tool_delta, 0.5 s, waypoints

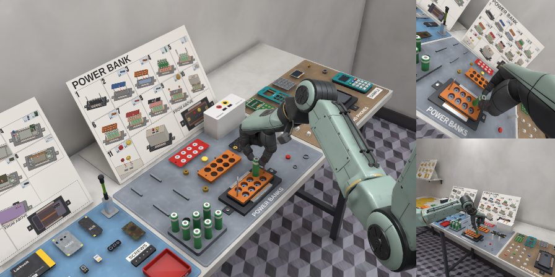R 102 757 840, 0 100 1, -77 -1 63, 4, tips 20 40 149, 21 73 150, 8 54 75, -13 51 67. Base. Camera 1665, -2 64 77, 100 3 0

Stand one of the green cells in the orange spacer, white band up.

R500500501500500500506t500495500i499505500m500500500r500500500 B500500500
